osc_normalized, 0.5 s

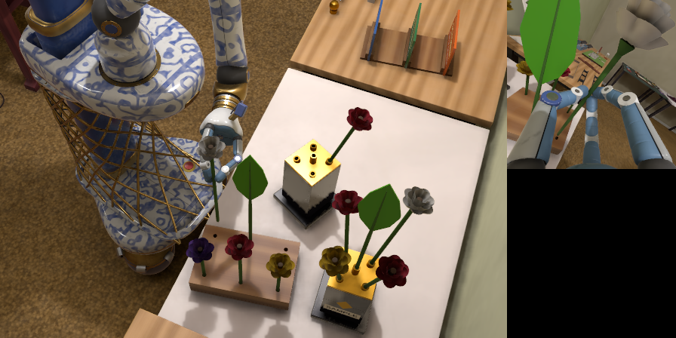R 484 -193 281, 44 -89 -11, -90 -44 0, 6, tips 0 -14 147, 8 5 145, -8 5 146. Base. Camera 901 -631 1239, -31 44 -84, 82 58 0

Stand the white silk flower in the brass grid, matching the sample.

[0.246, 0.433, 0.451, 0.231, 0.064, 0.353, 1.00, 0.000, 0.000, 0.000, 0.007, -0.008, 0.000, -0.007, -0.003, 0.000, 0.000, 0.000, 0.000]
